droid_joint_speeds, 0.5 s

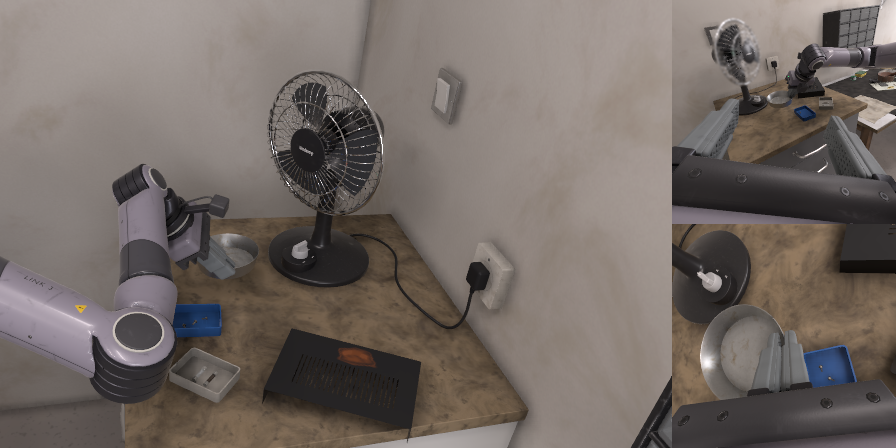R joints 39 70 -36 125 -139 95 98, 448 -418 95, 51 -38 -77, -78 -58 -22, 5. L joints 31 28 -20 143 -107 58 -19, 332 25 270, 28 -96 -7, -92 -25 -31, 94. Torso joints 390. Camera -234 -912 692, 79 35 -50, 47 -87 13

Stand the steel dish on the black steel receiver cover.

[-0.34, 0.74, 0.07, -0.22, 0.32, -0.62, 0.20, 1.00, 0.00, 0.00, 0.00, 0.00, 0.00, 0.00, 0.00, 0.00, 0.000]
